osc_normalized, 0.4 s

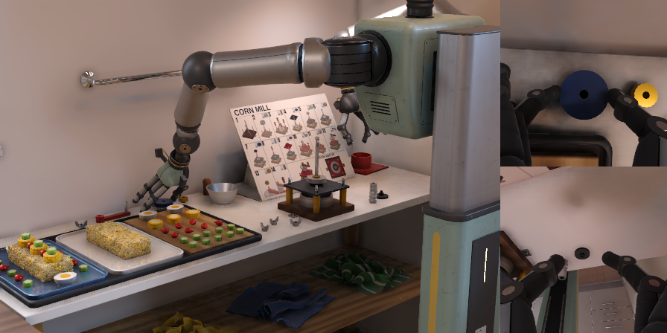R 509 -297 156, -26 4 -96, -15 -99 0, 42, tips 0 -31 145, 23 102 129, 0 29 147, -23 100 132. L 728 297 24, 52 -1 -85, -2 -100 0, 50, tips 0 35 145, 23 -84 143, 0 -32 146, -23 -85 142. Base. Camera -1203 1620 748, 73 -63 -26, -65 -76 0

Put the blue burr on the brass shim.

[0.000, 0.000, 0.000, 0.000, 0.000, 0.000, 0.33, 0.000, 0.000, 0.000, 0.000, 0.000, 0.000, 0.000, 0.000, 0.000, 0.000, 0.000, 0.000, -0.002, -0.001, 0.017, 0.000, 0.000, 0.000, 0.45, 0.000, 0.000, 0.000, 0.000, -0.001, -0.006, 0.000, 0.000, 0.000, 0.000, 0.023, 0.012, 0.000, 0.000, 0.000]
